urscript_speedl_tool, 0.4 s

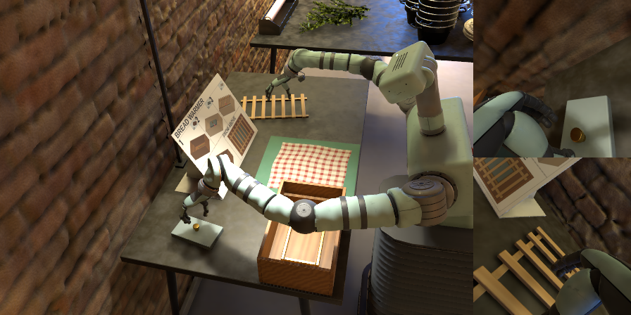R 90 1020 1629, 0 100 -1, -100 0 8, 79, tips 13 -6 104, 18 85 105, 3 85 105. L -222 1000 934, 1 100 0, 95 -1 30, 41, tips 13 -12 104, 18 -65 105, 4 -67 105. Base. Camera 1868, -6 64 77, 100 9 0

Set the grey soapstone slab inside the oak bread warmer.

speedl(in_tool([-0.018, 0.004, 0.059, 0.00, 0.00, 0.00]), a=5) # right
rq_move(6) # right
set_thumb([0.000, 0.000, 0.000]) # right
set_index([0.000, 0.000, 0.000]) # right
set_middle([0.000, 0.000, 0.000]) # right
speedl(in_tool([0.011, -0.014, 0.062, 0.00, 0.00, -0.01]), a=5) # left
rq_move(146) # left
set_thumb([0.000, -0.017, -0.001]) # left
set_index([0.000, 0.010, 0.000]) # left
set_middle([0.000, 0.006, 0.000]) # left
set_base([0.000, 0.000, 0.000])
